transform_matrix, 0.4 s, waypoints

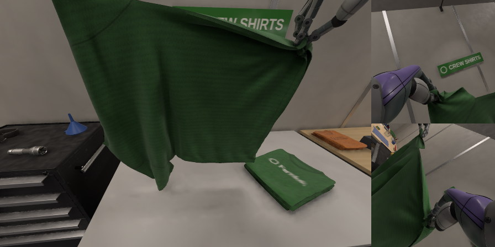R 476 -306 1433, 57 0 -82, 57 71 40, 0, tips 14 38 124, 21 50 126, 3 49 125, -12 47 122. L 480 183 1555, 55 -43 -71, -77 8 -64, 0, tips 14 -42 125, 23 -50 126, 8 -53 127, -13 -47 121. Base. Head -5 28. Camera 156 -8 1397, 88 -8 -47, -9 -100 0
right matrix: -0.583 0.575 0.574 0.476 0.702 0.712 -0.001 -0.306 -0.409 0.402 -0.819 1.433; gripper: 0.000; thumb: 0.014 0.038 0.124; index: 0.021 0.050 0.126; middle: 0.003 0.049 0.125; ring: -0.012 0.047 0.122
left matrix: -0.327 -0.765 0.555 0.480 -0.902 0.077 -0.426 0.183 0.283 -0.639 -0.715 1.555; gripper: 0.000; thumb: 0.014 -0.042 0.125; index: 0.023 -0.050 0.126; middle: 0.008 -0.053 0.127; ring: -0.013 -0.047 0.121
base: 0.000 0.000 0.000
head: -0.087 0.489

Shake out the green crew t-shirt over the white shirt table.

right matrix: -0.579 0.577 0.576 0.473 0.704 0.710 -0.002 -0.307 -0.410 0.404 -0.817 1.434; thumb: 0.020 0.072 0.107; index: 0.019 0.028 0.116; middle: 0.005 0.040 0.120; ring: -0.012 0.046 0.121
left matrix: -0.327 -0.763 0.558 0.476 -0.903 0.077 -0.423 0.184 0.279 -0.642 -0.714 1.556; thumb: 0.019 -0.077 0.106; index: 0.018 -0.028 0.115; middle: 0.004 -0.040 0.119
base: -0.097 -0.026 0.003
